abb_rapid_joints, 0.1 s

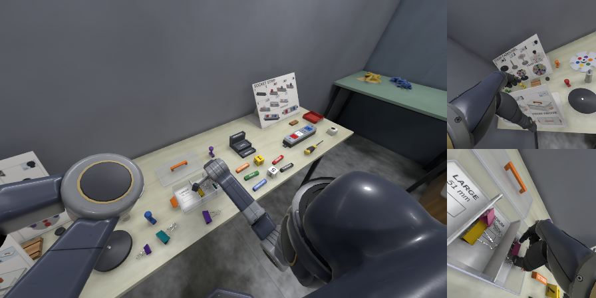R joints 41 18 -45 92 -8 -69 0, 530 -298 23, 0 -34 -94, 100 0 0, 21, tips 15 21 124, 15 71 126, 6 45 63, -10 42 56, -22 42 51. L joints -36 99 57 113 -79 -97 -55, 434 319 374, 0 0 -100, -94 -34 0, 96, tips 15 12 123, 21 -106 124, 4 -106 125, -13 -107 122, -28 -104 102. Torso joints 601. Base. Camera 102 -48 668, 60 -42 -68, -57 -82 0
T_ROB_R: MoveAbsJ [41.2,18.2,-45.1,91.6,-7.7,-68.5,0.3], vmax, fine, tool0;
T_ROB_R: g_MoveTo 21.4;
T_ROB_R: Set_thumb [15.0,21.5,124.3];
T_ROB_R: Set_index [15.2,70.8,125.8];
T_ROB_R: Set_middle [6.2,45.0,63.0];
T_ROB_R: Set_ring [-9.9,42.4,56.1];
T_ROB_R: Set_little [-22.4,42.2,51.0];
T_ROB_L: MoveAbsJ [-35.9,98.6,56.6,112.7,-79.3,-97.1,-55.1], vmax, fine, tool0;
T_ROB_L: g_MoveTo 96.0;
T_ROB_L: Set_thumb [15.1,12.0,123.1];
T_ROB_L: Set_index [21.1,-105.7,124.2];
T_ROB_L: Set_middle [4.0,-106.2,125.3];
T_ROB_L: Set_ring [-12.5,-106.9,121.5];
T_ROB_L: Set_little [-28.1,-104.4,102.2];
Set_torso [600.6];
Set_base [0.0,0.0,0.0];

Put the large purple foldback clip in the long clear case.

T_ROB_R: g_MoveTo 23.8;
T_ROB_R: Set_thumb [15.1,20.8,124.4];
T_ROB_R: Set_index [15.5,73.5,125.8];
T_ROB_R: Set_middle [6.1,44.0,69.0];
T_ROB_R: Set_ring [-9.9,41.4,60.1];
T_ROB_R: Set_little [-21.4,39.2,54.0];
Set_base [0.1,0.2,0.0];
